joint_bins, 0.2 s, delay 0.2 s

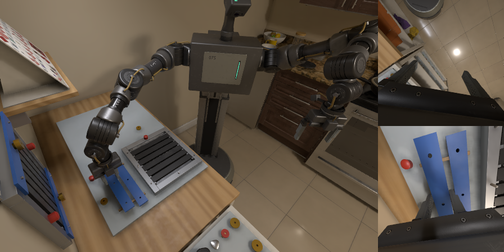R joints 92 26 -122 32 -74 27 55, 656 -458 910, -1 0 -100, -71 71 0, 39. L joints 133 38 -131 102 -73 30 146, 518 346 1118, 0 0 -100, 0 100 0, 110. Torso joints 753. Base. Camera 1080 -122 1621, -75 -3 -66, -8 100 4

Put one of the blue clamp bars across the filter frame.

140 146 121 195 137 119 173 69 128 128 128 127 128 128 127 255 128 128 128 128
